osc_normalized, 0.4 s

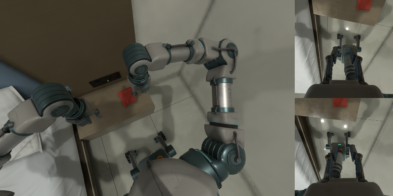R 453 -108 890, -1 1 -100, 3 -100 -1, 36. L 450 116 888, 0 -1 -100, 2 -100 1, 36. Base. Camera 257 -27 1370, 31 -18 -93, -51 -86 0

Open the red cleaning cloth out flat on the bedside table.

[0.000, -0.007, -0.001, 0.000, 0.000, 0.000, 0.24, 0.000, -0.006, 0.001, 0.000, 0.000, 0.000, 0.26, 0.510, -0.081, -0.140]
